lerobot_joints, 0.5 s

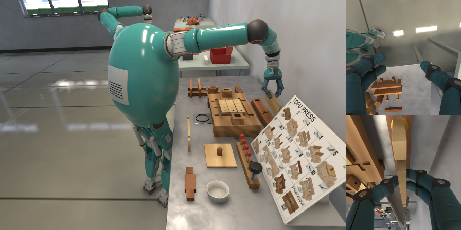R joints 88 91 -105 88 92 -85 62, 345 -585 906, -35 -30 -89, 66 -75 0, 6, tips 0 -13 145, 12 10 146, -12 10 146. L joints 78 103 -52 130 -68 92 80, 310 332 1067, 0 0 -100, 86 51 0, 60, tips 0 39 146, 12 -38 147, -12 -38 147. Torso joints 480. Base. Camera -744 -931 1418, 61 61 -51, 69 -72 -5
{"right_j1.pos": 88.1, "right_j2.pos": 90.6, "right_j3.pos": -104.9, "right_j4.pos": 87.6, "right_j5.pos": 92.2, "right_j6.pos": -85.2, "right_j7.pos": 62.2, "right_grip.pos": 5, "right_thumb_x.pos": 0.0, "right_thumb_y.pos": -13.3, "right_thumb_z.pos": 144.7, "right_index_x.pos": 11.5, "right_index_y.pos": 9.7, "right_index_z.pos": 145.9, "right_middle_x.pos": -11.5, "right_middle_y.pos": 9.9, "right_middle_z.pos": 146.0, "left_j1.pos": 77.9, "left_j2.pos": 102.6, "left_j3.pos": -51.6, "left_j4.pos": 129.9, "left_j5.pos": -68.1, "left_j6.pos": 91.9, "left_j7.pos": 80.3, "left_grip.pos": 48, "left_thumb_x.pos": 0.0, "left_thumb_y.pos": 39.1, "left_thumb_z.pos": 145.8, "left_index_x.pos": 11.5, "left_index_y.pos": -38.3, "left_index_z.pos": 146.5, "left_middle_x.pos": -11.5, "left_middle_y.pos": -38.2, "left_middle_z.pos": 147.0, "t1.pos": 480.3, "forward.pos": 0.0, "left.pos": 0.0, "turn_left.pos": 0.0}

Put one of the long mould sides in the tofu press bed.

{"right_j1.pos": 93.2, "right_j2.pos": 87.3, "right_j3.pos": -104.4, "right_j4.pos": 106.0, "right_j5.pos": 95.3, "right_j6.pos": -89.8, "right_j7.pos": 83.0, "right_grip.pos": 0, "right_thumb_x.pos": 0.0, "right_thumb_y.pos": 7.7, "right_thumb_z.pos": 133.4, "right_index_x.pos": 11.5, "right_index_y.pos": -7.2, "right_index_z.pos": 138.0, "right_middle_x.pos": -11.5, "right_middle_y.pos": -7.0, "right_middle_z.pos": 138.0, "left_j1.pos": 77.5, "left_j2.pos": 102.2, "left_j3.pos": -52.0, "left_j4.pos": 129.7, "left_j5.pos": -68.4, "left_j6.pos": 91.8, "left_j7.pos": 80.3, "left_grip.pos": 48, "left_thumb_x.pos": 0.0, "left_thumb_y.pos": 39.0, "left_thumb_z.pos": 145.8, "left_index_x.pos": 11.5, "left_index_y.pos": -37.5, "left_index_z.pos": 147.2, "left_middle_x.pos": -11.5, "left_middle_y.pos": -37.7, "left_middle_z.pos": 147.1, "t1.pos": 481.9, "forward.pos": 0.0, "left.pos": 0.1, "turn_left.pos": 0.0}
